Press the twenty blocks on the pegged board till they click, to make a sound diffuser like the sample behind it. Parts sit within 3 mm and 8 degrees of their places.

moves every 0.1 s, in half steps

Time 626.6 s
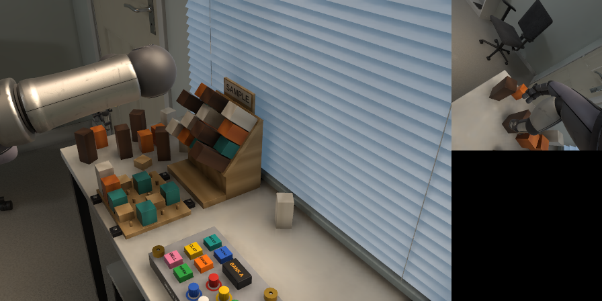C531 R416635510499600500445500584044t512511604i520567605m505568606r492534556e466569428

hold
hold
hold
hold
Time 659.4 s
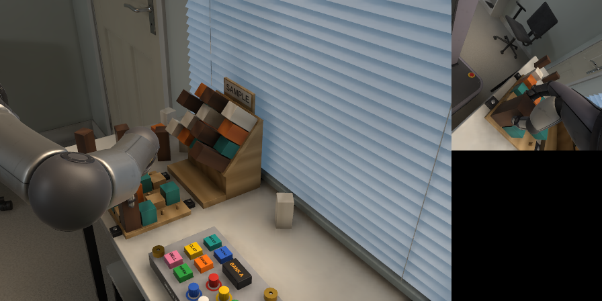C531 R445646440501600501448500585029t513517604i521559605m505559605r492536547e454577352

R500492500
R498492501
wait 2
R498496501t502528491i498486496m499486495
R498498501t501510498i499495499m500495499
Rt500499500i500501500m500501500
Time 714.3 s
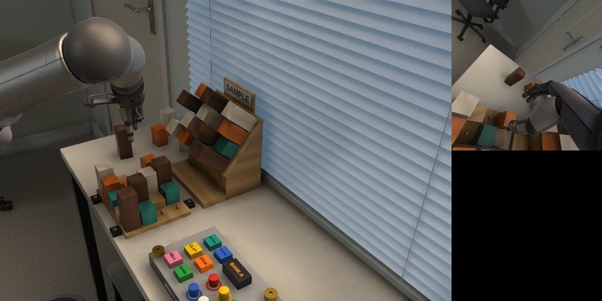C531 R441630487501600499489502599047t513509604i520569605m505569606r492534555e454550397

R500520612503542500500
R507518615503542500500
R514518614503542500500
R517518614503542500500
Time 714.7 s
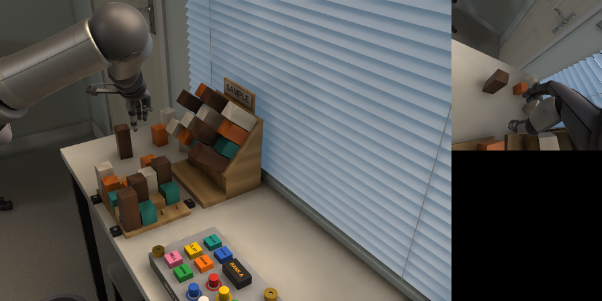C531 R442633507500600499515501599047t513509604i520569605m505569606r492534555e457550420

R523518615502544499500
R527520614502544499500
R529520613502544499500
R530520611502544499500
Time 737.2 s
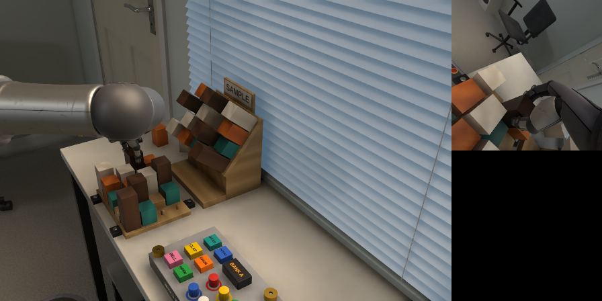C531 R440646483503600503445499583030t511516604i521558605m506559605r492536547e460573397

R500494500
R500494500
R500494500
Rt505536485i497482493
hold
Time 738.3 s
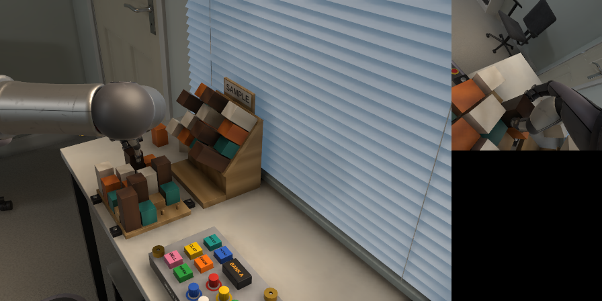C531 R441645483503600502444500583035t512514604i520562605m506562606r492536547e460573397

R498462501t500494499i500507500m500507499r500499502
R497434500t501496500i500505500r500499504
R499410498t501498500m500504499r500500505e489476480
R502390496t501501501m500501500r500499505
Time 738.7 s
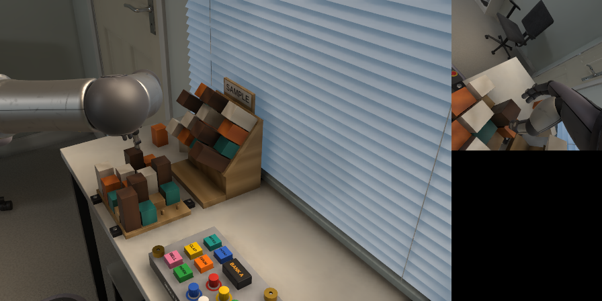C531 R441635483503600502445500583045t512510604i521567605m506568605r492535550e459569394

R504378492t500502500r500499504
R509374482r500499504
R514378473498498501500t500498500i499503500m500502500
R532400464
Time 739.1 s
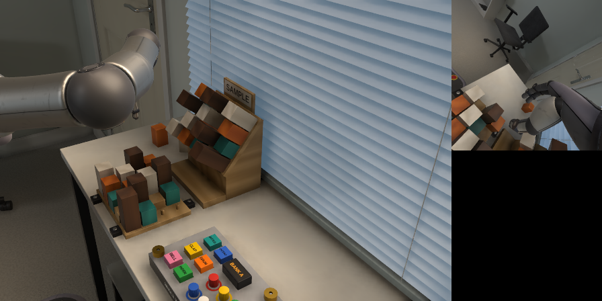C531 R443610480503600502444500583046t512510604i520568605m506569606r492534555e456563388

R547424465498498501500
R544452513498498501500i500501500
R529468574498496501500e526476577
R513480618e534472616
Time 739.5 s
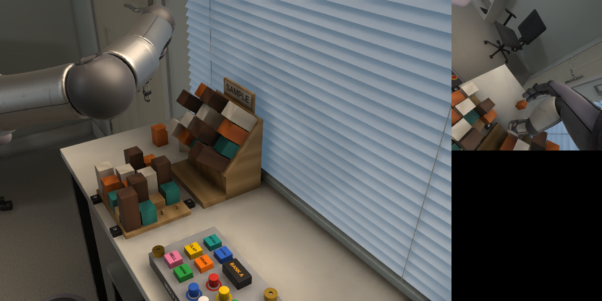C531 R450602484502600502443500582048t512509605i520570605m506570605r492534556e456560390

R502486634498498501500
R498490632
R494494630500498500500
R495508627500498500500
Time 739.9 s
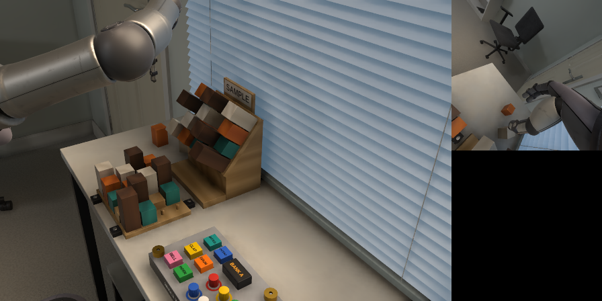C531 R450600508501600500442500581049t512509605i520570605m506570605r492534556e459556414

R493528626
R496554616
R496576603500500500500e489546604
R497596582e491562584
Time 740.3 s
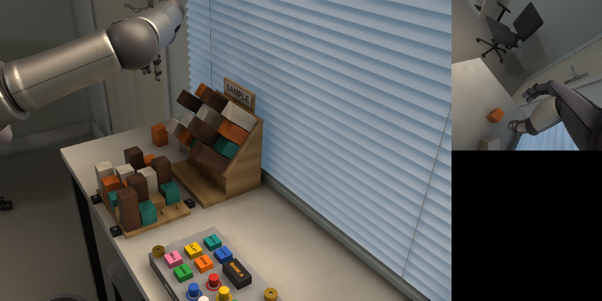C531 R449610528500600499441500581049t512509605i520570605m506570605r492534556e457559436

R497610564
R496620547502500499500
R496622534
R499616521
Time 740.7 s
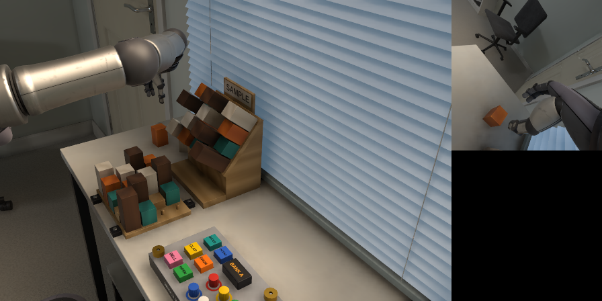C531 R449631536500600500441500581049t512509605i520570605m506570605r492534556e455572447

R499604511
R499582506
R497562503
R497540503
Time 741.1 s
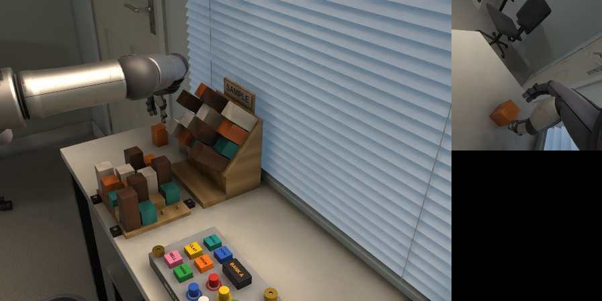C531 R449646538500600500441500581049t512509605i520570605m506570605r492534556e454581450

R498524501
R499512498
hold
R497500500
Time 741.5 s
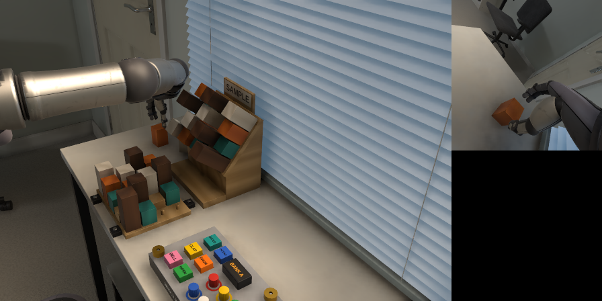C531 R449649538500600500441500581049t512509605i520570605m506570605r492534556e454582451

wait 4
R499498498
hold
hold
R497508500500498500500
R496516501
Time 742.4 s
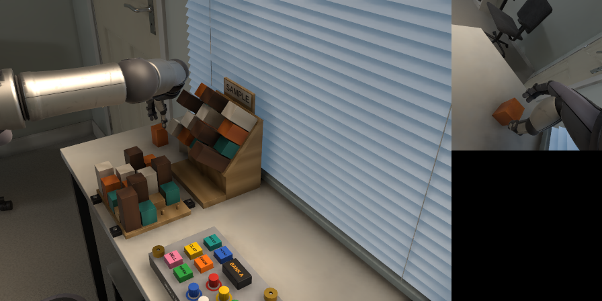C531 R449649537500600500440500580049t512509605i520570605m506570605r492534556e454583451

R496526501
R498530501
R498528501
R498524501t500504500i500496500m499495500
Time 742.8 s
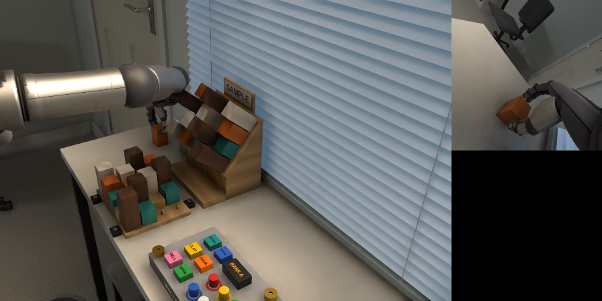C531 R448654538500600500440500580048t512509605i520570605m506570605r492534556e453586452

R499516498t500505500i500495500
R500514497i500495500m500495500
Rt500504500i500495500m500495500
Rt500504500i500495500m500494500
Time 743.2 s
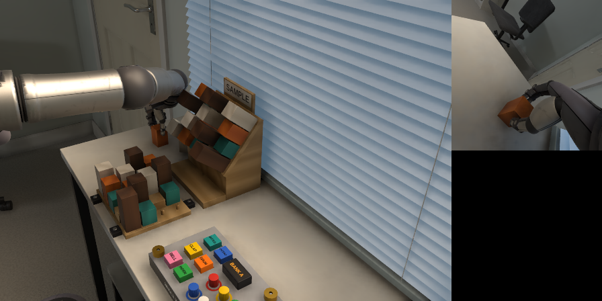C531 R448656538501600500440500580038t513513605i520564605m505564606r492534556e452587452

R504504499t500504500i500495500m500494500
Rt500504500i500495500m500494500
R504504499t500501500i500499500m500499500
R504500499t500507499i500498500m500497499r500500499
R504486499t501514497i500495498m500495497r500500497e504496492
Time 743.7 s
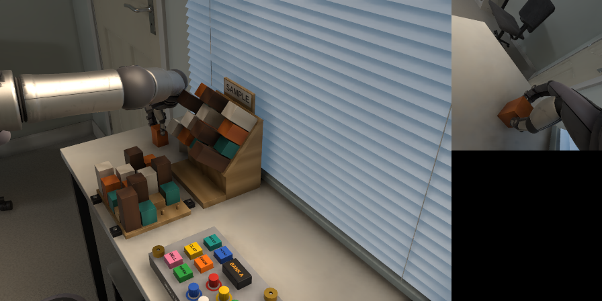C531 R448656538500600500440500580033t513514605i520561606m505560606r492534555e452587452

R504464499t501518496i499493498m500492497
R503430500t501516496i499493498
R497404500t501516496i499491498m499491497r500500498
R493382498r500500498
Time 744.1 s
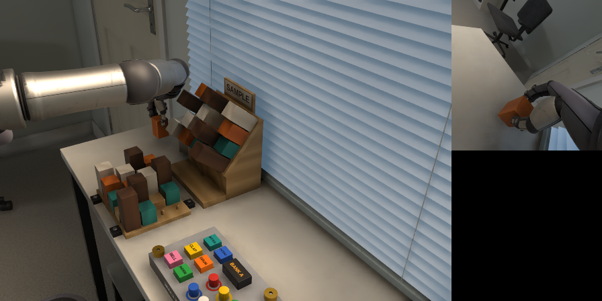C531 R449646538500600500440500580031t513516604i520560605m505560605r492534552e454582450

R493372498r500500498
R492366496e503432482
R491364495r500500498
R489364493
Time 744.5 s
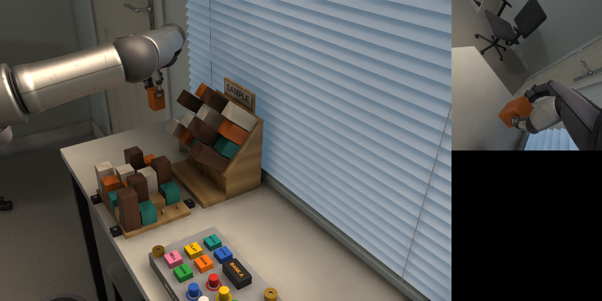C531 R448623537500600500440500580031t513516604i520560605m505560605r492534550e455569447

R485366491
R478366489r500501498
R472372484
R455386472e492444471
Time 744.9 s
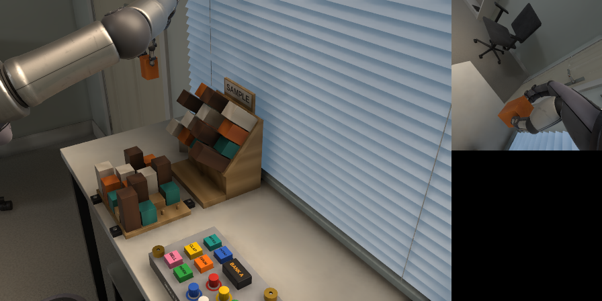C531 R445599535500600500440500580031t513516604i520560605m505560605r492535548e453556445

R439416459
R434482456m500491498r500501499
R439550459
R453602471
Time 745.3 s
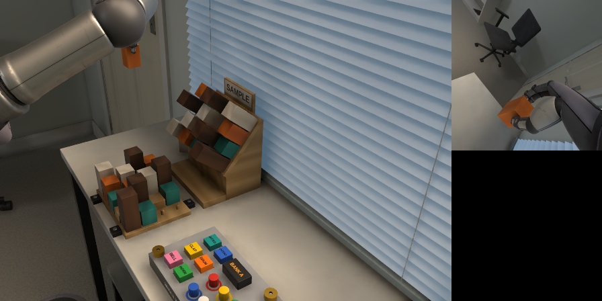C531 R435591529501600500440500580031t513516604i520560605m505560605r492535547e453550437

R469620481
R481620489e518546501
R489606496
R493586498
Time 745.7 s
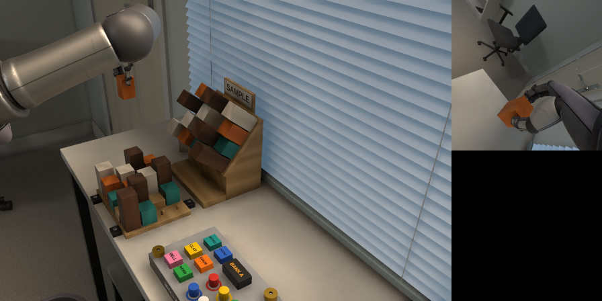C531 R430614525500600500440500580031t513516604i520560605m505559606r492536547e456557436

R496564498
R497542500
R497526500
R498512501
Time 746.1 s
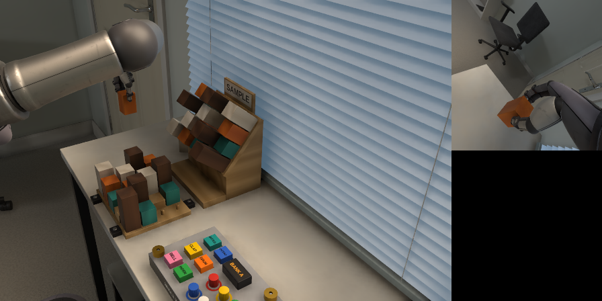C531 R430623525500600500440500580031t513516604i520560605m505559606r492536547e457561437

R497506500
hold
hold
hold
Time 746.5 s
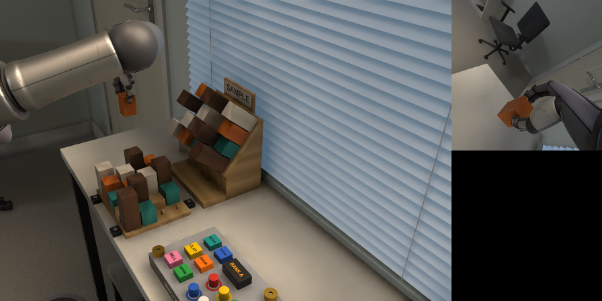C531 R430624525500600500440500580031t513516604i520560605m505559606r492536547e457561437

B500499500
B500491500
R500498500 B499477501
B498462502
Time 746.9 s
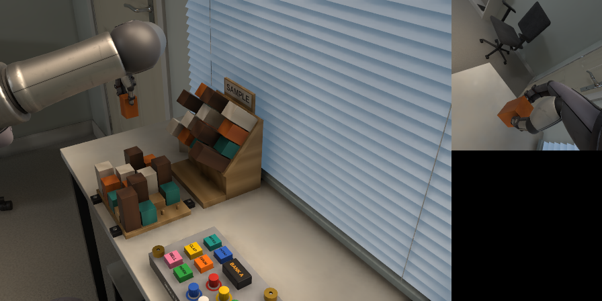C531 R431624523500600500440501580031t513516604i520560605m505559606r492536547e460561434

B497451502
B497446501
B498448501
B499457502
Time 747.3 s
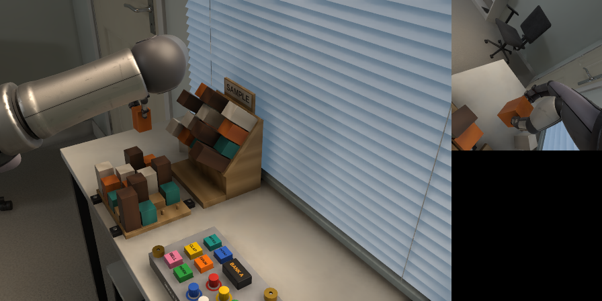C531 R445624500500600500440500580031t513516604i520560605m505559606r492536547e471561415

B499471501
B499487500
hold
hold
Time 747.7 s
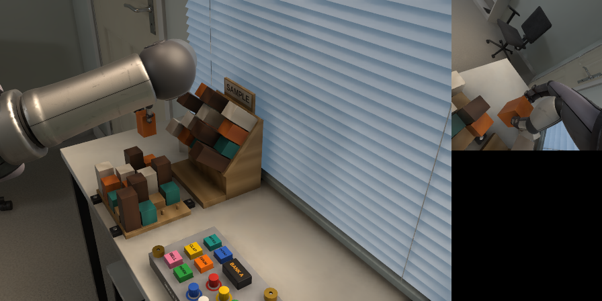C531 R447624496500600500440500580031t513516604i520560605m505559606r492536547e475561409

hold
hold
hold
hold
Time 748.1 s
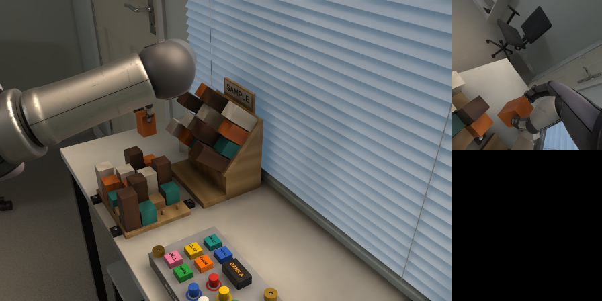C531 R447624496500600500440500580031t513516604i520560605m505559606r492536547e475561409

hold
R502492486
R508488465500502500500
R515488439500504500500
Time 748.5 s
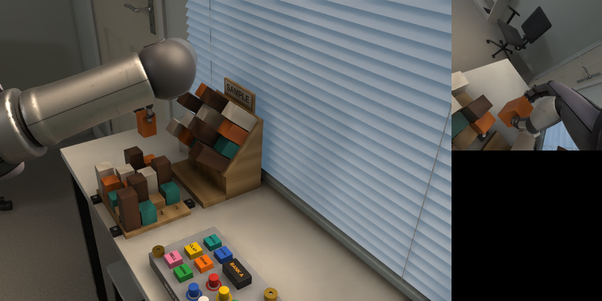C531 R448623493500600500440500580031t513516604i520560605m505559606r492536547e476560406

R522492418500504500500
R527498399500506500500
R532502387500506500500e509502380
R533506381500506500500e503512372
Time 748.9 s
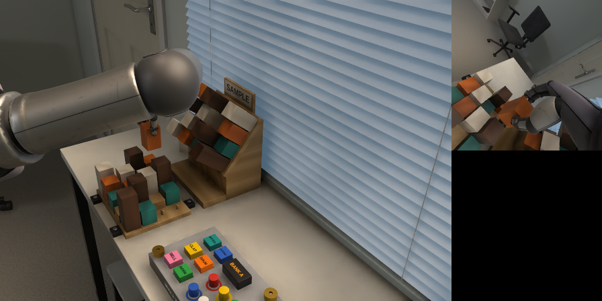C531 R454623474500600501443499582031t513516604i520560605m505559606r492536547e478559389

R533508381499506498500e493518373
R529510389499506498500
R525510403
R518508424500504500500
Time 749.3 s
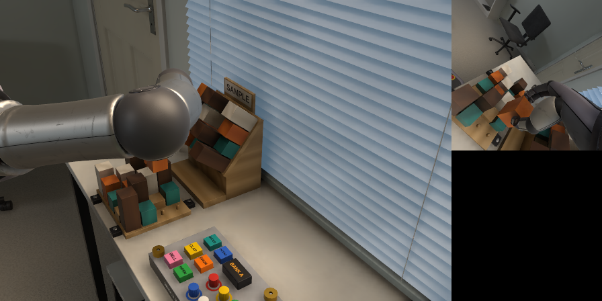C531 R460625455501600501446499584031t513516604i520560605m505559606r492536547e476562367

R513508446
R509510470
R503512488
R500510497497500500500
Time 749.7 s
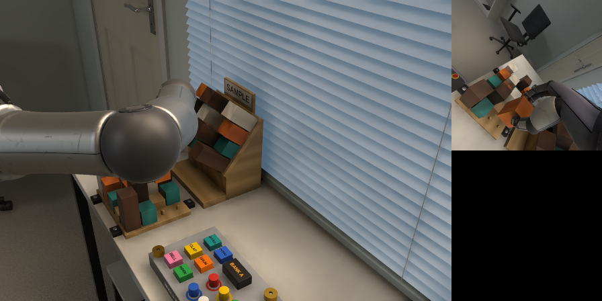C531 R461627449501600501447499585031t513516604i520560605m505559606r492536547e474565359

R498506501
hold
R498500501
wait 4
R498500504
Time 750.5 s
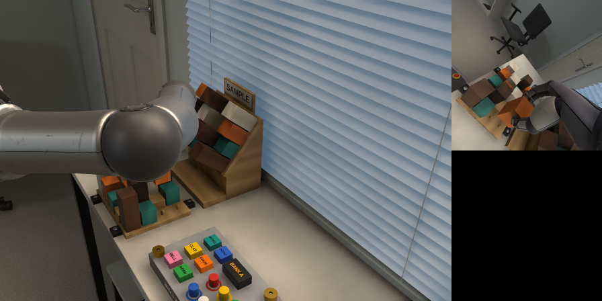C531 R462627449501600500447500585031t513516604i520560605m505559606r492536547e474565359

hold
hold
R498498501
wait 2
R495504504503500497500
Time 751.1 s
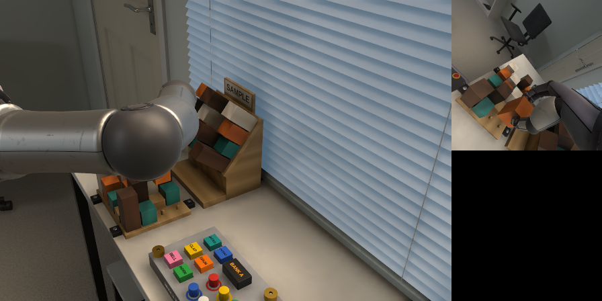C531 R462628449501600500447500585031t513516604i520560605m505559606r492536547e474565360

R493510503505498496500
R493522503
R496536501t500517497m500491497
R498558501
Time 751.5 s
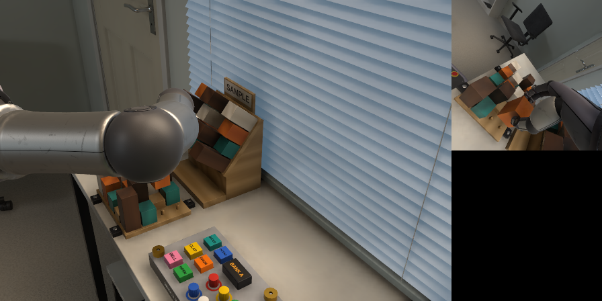C531 R461632450502600502446499584031t512516604i520560605m505559606r492536547e475566360

R498576501
R498576501
R498566501e511526517
R498546501e507524512
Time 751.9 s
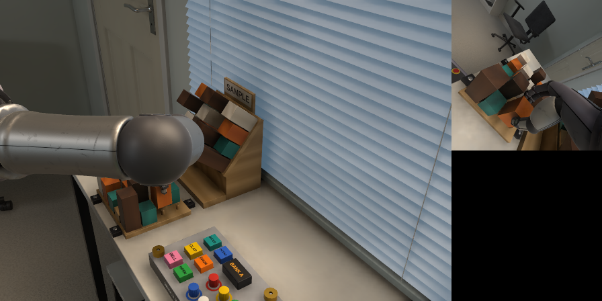C531 R461646450502600502446499584031t512516605i520559605m505559606r492536547e477570364

R498532501
R498520501
R497512500
R498506501
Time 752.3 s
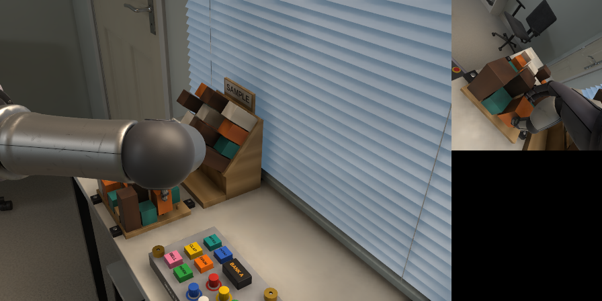C531 R461649450502600502446499584031t512516605i520559605m505559606r492536547e478572365

R498506501
R500506500
R500506500
R498504501t502517496m500491496
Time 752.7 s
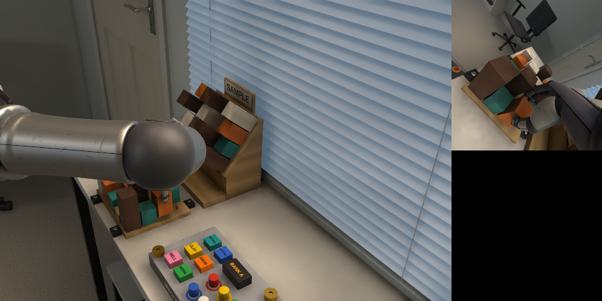C531 R461651450502600502446499584031t512516605i520559605m505559606r492536547e478573365

hold
hold
hold
R497504500t503526492i498488497m499487495r500500501
R497510500t504536486i498483495m499482492
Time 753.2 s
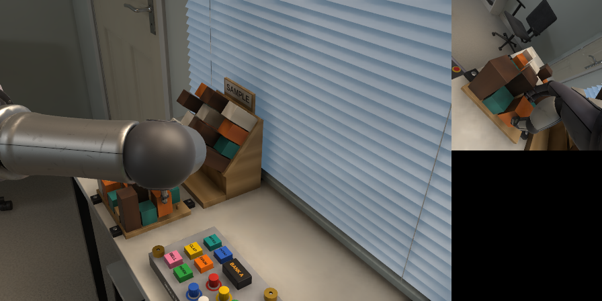C531 R461651450502600502446499584031t513516604i520559605m506559605r492536547e478573366

R498518501t504536486i498482495
R498520501m499481492
R498520501r500500499
R500522500
